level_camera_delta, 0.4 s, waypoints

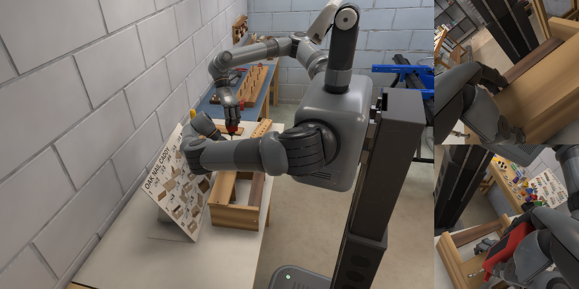R 14 586 1020, -2 100 -4, 28 -4 -96, 35, tips 17 20 124, 26 71 125, 6 72 124, -14 64 120. L -15 765 940, 0 100 -8, -95 2 31, 69, tips 17 -5 124, 28 -91 125, 6 -90 125, -16 -88 121. Base. Camera 892, -5 57 82, 100 8 0

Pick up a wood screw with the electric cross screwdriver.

R497503502500500500485t508551476i497468488m500480493r498500500 L500500500500500500485t503463494i499523499m502511499r494504500 B500500500
